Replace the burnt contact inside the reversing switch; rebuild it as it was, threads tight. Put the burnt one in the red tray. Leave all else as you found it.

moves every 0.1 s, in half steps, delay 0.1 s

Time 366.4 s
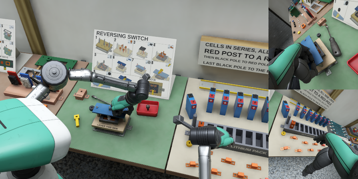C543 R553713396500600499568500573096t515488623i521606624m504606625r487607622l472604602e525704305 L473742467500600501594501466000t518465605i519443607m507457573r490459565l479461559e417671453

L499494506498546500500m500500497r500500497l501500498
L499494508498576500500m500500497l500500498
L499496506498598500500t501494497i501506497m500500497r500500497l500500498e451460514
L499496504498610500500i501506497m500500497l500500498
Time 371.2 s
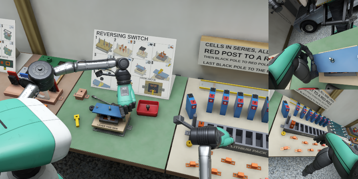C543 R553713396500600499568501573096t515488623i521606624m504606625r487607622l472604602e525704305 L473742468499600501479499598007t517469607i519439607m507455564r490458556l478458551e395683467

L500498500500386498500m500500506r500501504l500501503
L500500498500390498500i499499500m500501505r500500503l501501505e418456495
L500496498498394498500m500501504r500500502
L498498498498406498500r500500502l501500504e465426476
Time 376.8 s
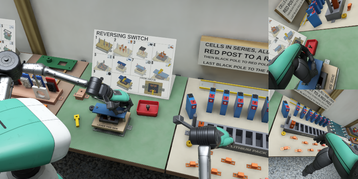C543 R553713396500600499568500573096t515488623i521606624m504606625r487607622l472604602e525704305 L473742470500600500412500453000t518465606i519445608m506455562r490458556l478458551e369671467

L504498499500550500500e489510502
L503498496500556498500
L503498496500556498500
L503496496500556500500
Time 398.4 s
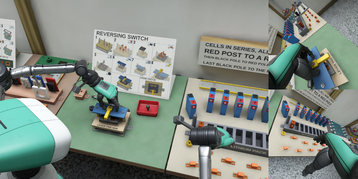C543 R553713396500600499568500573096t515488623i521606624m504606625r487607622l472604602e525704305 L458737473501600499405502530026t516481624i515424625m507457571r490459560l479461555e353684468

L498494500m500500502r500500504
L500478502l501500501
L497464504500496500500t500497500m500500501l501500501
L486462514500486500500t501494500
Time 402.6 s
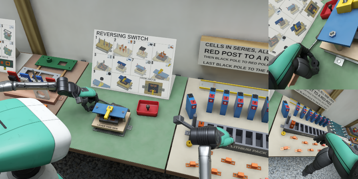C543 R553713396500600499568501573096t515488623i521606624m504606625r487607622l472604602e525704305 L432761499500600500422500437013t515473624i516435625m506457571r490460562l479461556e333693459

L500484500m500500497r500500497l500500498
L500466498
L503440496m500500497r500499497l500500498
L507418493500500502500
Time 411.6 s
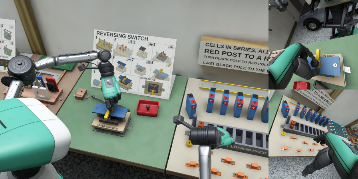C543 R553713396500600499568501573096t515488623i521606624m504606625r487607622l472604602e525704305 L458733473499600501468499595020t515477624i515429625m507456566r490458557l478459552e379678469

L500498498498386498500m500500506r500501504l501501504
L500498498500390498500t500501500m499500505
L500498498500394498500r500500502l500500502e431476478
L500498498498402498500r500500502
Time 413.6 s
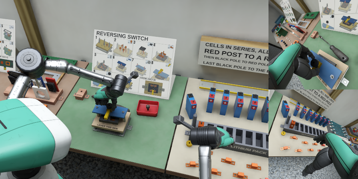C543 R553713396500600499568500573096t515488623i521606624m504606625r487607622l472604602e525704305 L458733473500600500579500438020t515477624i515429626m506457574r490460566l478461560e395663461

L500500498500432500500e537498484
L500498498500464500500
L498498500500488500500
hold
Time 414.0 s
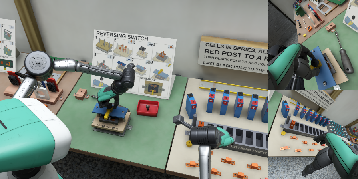C543 R553713396500600499568501573096t515488623i521606624m504606625r487607622l472604602e525704304 L458733472500600500597500475020t515477624i515429626m506457574r490460566l478461560e403664458

hold
Lt500497500i500504500
L500500498t500496500i500505500
Lt500496500i500506500
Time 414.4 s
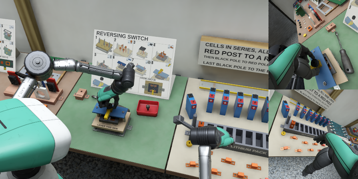C543 R553713396500600499568501573096t515488623i521606624m504606625r487607622l472604602e525704304 L458733472500600500597500475018t515476624i515430626m506457574r490460566l478461560e403664458

Lt500496500i500506500
Lt500497500i500506500
Lt500499500i500501499
Lt500497499i500506498l500500499
L500500500t500492498i501510497m500500497r500500497l500500498
L500500500500506500500t501489497i502513496l501500497
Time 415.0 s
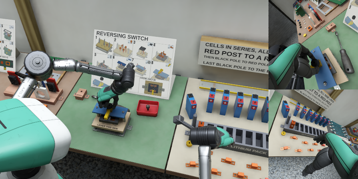C543 R553713396500600499568501573096t515488623i521606624m504606625r487607622l472604602e525704304 L458733472500600500597500475012t515473624i515434626m506456574r490460566l478461560e403664458

L498498502500526500500m500500497r500500497
L498498502500554500500i502512497m500500497r500500497l501499497
L497498504500584500500m500500497r500500497e461476504
L499498504500604500500m500500497r500500497l500500498
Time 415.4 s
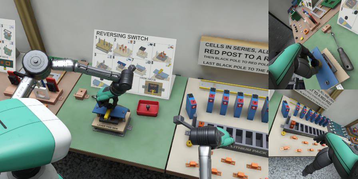C543 R553713396500600499568501573096t515488623i521606624m504606625r487607622l472604602e525704304 L458733472500600500590500457011t515472624i515436625m506456570r490460562l479460556e400663459

L500498502500612500500m500500497r500500497l500500498e429478511
L502500502498614498500
L502500502498614498500m500500497r500499497l500499498e404498517
L502500500498614500500e393528525
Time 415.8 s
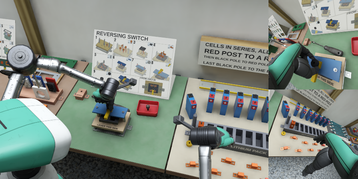C543 R553713396500600499568500573096t515488623i521606624m504606625r487607622l472604602e525704305 L458733473500600500535500406011t515473624i515436625m506456567r490460559l479460553e386659461

L502500500500614500500m500500497l500499498
L502500500500614498500m500499498r499499499
L502498498499614496500e395564509
L500500498498612498500
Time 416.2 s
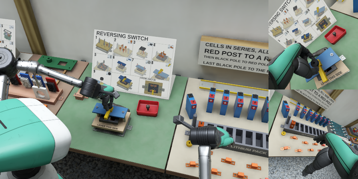C543 R553713397500600499568501573096t515488623i521606624m504606625r487607622l472604602e525704305 L458733474499600500465500406011t515472624i515436625m506456564r490459557l478459551e364666465

L500500498500604498500r500498499l500499500
L502500498501596496500
L502498498501592496500
L500498498500590498500
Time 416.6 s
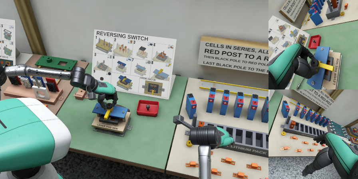C543 R553713397500600499568501573096t515488623i521606624m504606625r487607622l472604602e525704304 L458733474499600500407499464012t515472624i515436625m506455563r490457556l478458551e351677465

Re500502500 L500498498500594500500e520544515
L500500498500602500500
L500500498500610498500
L501498496500614498500
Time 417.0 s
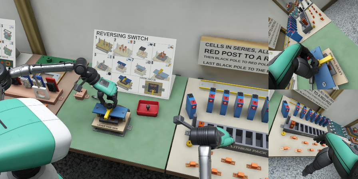C543 R553713396500600499568500573096t515488623i521606624m504606625r487607622l472604602e525704304 L458734474499600500405499530012t515472624i515436625m506455563r490457556l478458551e354684468

L501498496500616500500
L501498496500616500500
L499498496502614500500
L499500496502614500500e607492491
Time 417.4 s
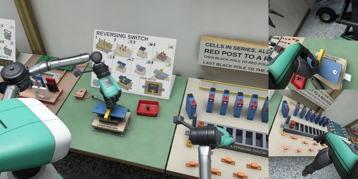C543 R553713397500600499568500573096t515488623i521606624m504606625r487607622l472604602e525704305 L458734473500600500448500585012t516472624i515436625m506455563r490457556l478458551e373688471

L498498498502614500500e602480482
L498498498502614500500
L498498498502608500500e575468474
L496500499502592502500e555450473
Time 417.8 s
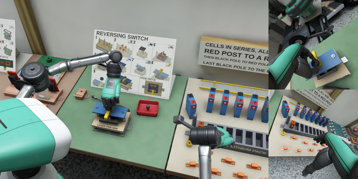C543 R553713397500600499568500573096t515488623i521606624m504606625r487607622l472604602e525704305 L458734472501600499535500594012t516473624i515436625m506455563r490457556l478458551e393686468

L496498501504570503500e541442474
L498498502504540503500t498489497i501510497
L498498502
hold
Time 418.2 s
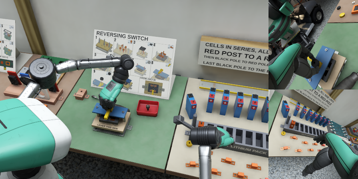C543 R553713396500600499568500573096t515488623i521606624m504606625r487607622l472604602e525704305 L458734472500600499576501564012t517473624i515437625m506455563r490457556l478458551e401678464

hold
Lt500491498i501508498
L500498500500492498500t500497499i500503499
L500498502500472498500t501501500i500499500
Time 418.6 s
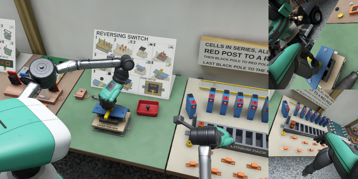C543 R553713396500600499568501573096t515488623i521606624m504606625r487607622l472604602e525704305 L458734472499600500577501564012t515473624i515436625m506455563r490457556l478458551e402678464

L498498502500448500500t501502500i500499500e478498509
L498498500500420500500t501502500i500499500
L500498500500398500500t500503500i500498500
L500498500500388500500t500504500i500497500e416496521
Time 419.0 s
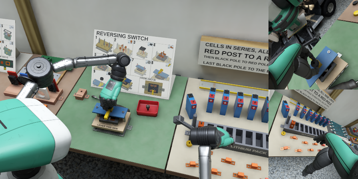C543 R553713396500600499568501573096t515488623i521606624m504606625r487607622l472604602e525704305 L458734472500600500558500581015t515475624i515434626m506455563r490457556l478458551e397678465

L498500500498386500500t500503500i500497500
L498498500498386498500t500501500i500497500m500501504r500502504l501502502e388506514
L500500500498386498500m500500506r500501503l500501503
L500498500500386498500m500500506r500502507l501502505
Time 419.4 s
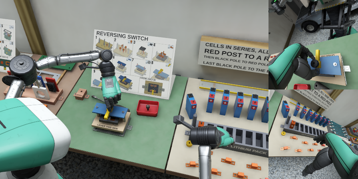C543 R553713396500600499568501573096t515488623i521606624m504606625r487607622l472604602e525704304 L458734473499600500474499596020t515478624i515431626m506455564r490457557l478458551e378678469

Re502500500 L500500500500386498500m500500503r500501504l500501503e399490487
L500498498500390498500m500500502r500500504
L500498498498394498500m500500502r500500502l500500502e433478479
L500496498498404498500m500500502r500500502
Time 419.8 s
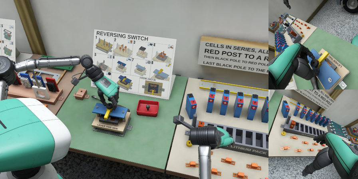C543 R553713396500600499568501573096t515488623i521606624m504606625r487607622l472604602e525703304 L458734473499600500412499548020t515478624i515429626m506456569r490459563l478460556e358677467

L500498498498414498500m500500502r500500502
L500502498500418500500m500500502r500500502l501500502e488476488
L502500498500418502500m500500502r500501501e500494498
L502500498500418502500m500500502r500501501e509512508
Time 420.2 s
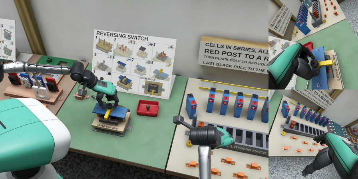C543 R553713396500600499568500573096t515488623i521606624m504606625r487607622l472604602e525703304 L458733473500600500400500492020t515478624i515429626m506456572r490459565l478460558e351671464

L502500500500412502500l500501501e531506511
L500500500500400502500
L502500500502390502500
L502498500502386502500e601458500
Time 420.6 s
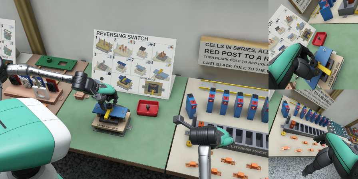C543 R553713396500600499568500573096t515488623i521606624m504606625r487607622l472604602e525703304 L458734473500600499430499429020t515478624i515429626m507456574r490460566l479461560e356671465

L502500502502384502500
L500500502502384502500e613470488
L498500500502384502500
L496500499499384504500e601486478
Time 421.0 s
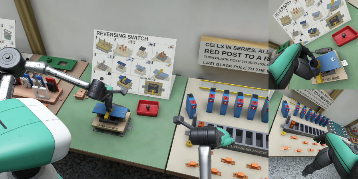C543 R553713396500600499568500573096t515488623i521606624m504606625r487607622l472604602e525703304 L459733473501600500503500400020t515478624i515429626m507456574r490460566l479461560e377665465

L498500500500384502500
L498498498500384502500e578508480
L498500498500392502500e566504478
L498500498500412502500
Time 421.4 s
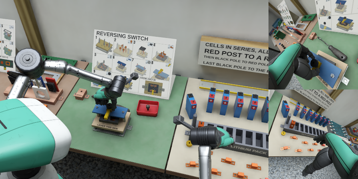C543 R553713396500600499568500573096t515488623i521606624m504606625r487607622l472604602e525703304 L458733473501600501575500434020t515478624i515429626m507456574r490460566l479461560e395664461

L500498498500438500500e528506490
L498500498500470500500
hold
hold
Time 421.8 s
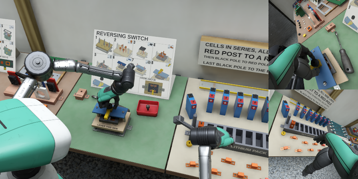C543 R553713396500600499568501573096t515488623i521606624m504606625r487607622l472604602e525703304 L458734472500600500597500474020t515478624i515429626m507456574r490460566l479461560e402665459

L500500500498500500500
hold
hold
Lt500497501i500506500
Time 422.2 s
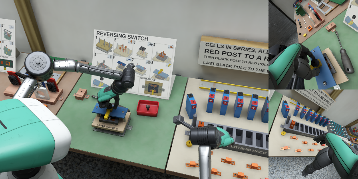C543 R553713396500600499568500573096t515488623i521606624m504606625r487607622l472604602e525703304 L458734472500600500597500475020t515478624i515429626m507456574r490460566l479461560e402665459

Lt500496501
L498498500t500496500i500506499
Lt500494500i500502500
Lt500494500
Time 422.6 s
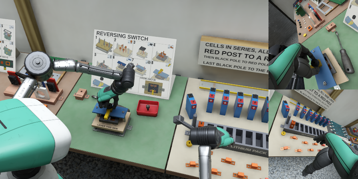C543 R553713396500600499568501573096t515488623i521606624m504606625r487607622l472604602e525703304 L458734472500600500597500475014t515474625i515434626m507456574r490460566l479461560e402665459

Lt500497499i501504499
Lt500494498i501509497m500500498r500500498l500499498
Lt501491497i502513496m500500497r500500497l501500497
L500498502500510500500i501511497m500500497r500500497l501499497
L500498502500532500500t501490497m500500497r500500497l501499497
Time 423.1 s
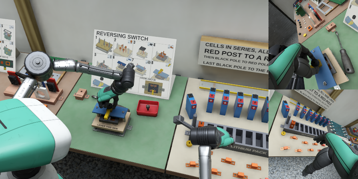C543 R553713396500600499568501573096t515488623i521606624m504606625r487607622l472604602e525703304 L458734472500600500597500475012t515473624i515435625m507456573r490460565l478461559e402665459

L498498502500560500500m500500497r500500497
L498498502500588498500t501489497i502511497m500500497r500500497l500500498e457474505
L499498504500606498500m500500497r500500497l500500498
L499498504500614500500i502512497m500500497l500500498e427478510
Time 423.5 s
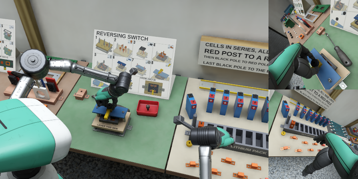C543 R553713396500600499568501573096t515488623i521606624m504606625r487607622l472604602e525703304 L458734472500600500585500448012t515473624i515435625m507456569r490460561l479460555e397662460

L500498502500614500500m500500497r500499497l500499498
L502498502500614500500m500500497l500499498e402498514
L502498500498614498500e391524521
L502498500498614498500m500499498r500499499l500499499
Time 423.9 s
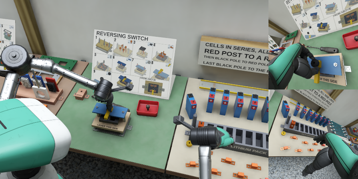C543 R553713396500600499568501573096t515488623i521606624m504606625r487607622l472604602e525703304 L458733473500600500521500402012t515473624i515436625m507456565r490459558l479459553e380660462

L502498500498614498500
L502498500500614498500
L502498498501612496500r499499499
L502498498501602496500
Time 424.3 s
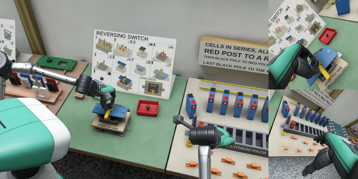C543 R553713397500600499568501573096t515488623i521606624m504606625r487607622l472604602e525703304 L458733474499600500436499423013t515473624i515436625m507455563r490458557l478458551e358669465

L500498498501594496500
L500496498500592498500
L502498498500592498500e504538511
Re500500498 L502498498502594498500e523550518
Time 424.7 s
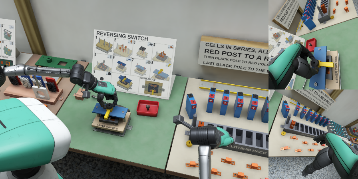C543 R553713397500600499568501573096t515488623i521606624m504606625r487607622l472604602e525703304 L458734474500600500402500483013t515473624i515436625m507455563r490458556l478458551e350677465

Re501506504 L500498498502604500500
L501498496500612500500
L501496496500614500500
L499496496500614498500
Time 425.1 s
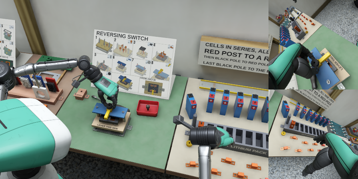C543 R553713396500600499568501573096t515488623i521606624m504606625r487607622l472604602e525704304 L458734474499600500415499552013t516473624i515436625m507455563r490458556l478458551e358685469

L499498496500616500500e605502505
L499498496500616500500
L499498496502616500500e611492490
L498498498502614500500e600488482
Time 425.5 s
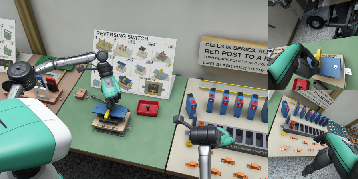C543 R553713397500600499568500573096t515488623i521606624m504606625r487607622l472604602e525704304 L458734473500600500480500598013t516473624i515436625m507455563r490458556l478458551e379687471

L496496497502612502500
L496498497502604502500e571468473
L496498499502588500500e555450475
L496498501504564501500e534448477
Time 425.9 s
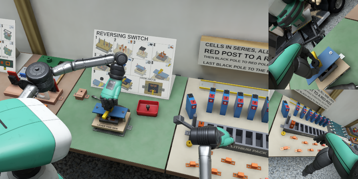C543 R553713397500600499568501573096t515488623i521606624m504606625r487607622l472604602e525704304 L458734472500600499555501583013t516474624i515437625m507455562r490458556l478458551e397684467

L495498503504534501500i501510497r500499500
Lt499492498i501506498
Lt499494499i501504499m500501502r500500501
Lm500501503r500501502l501501501
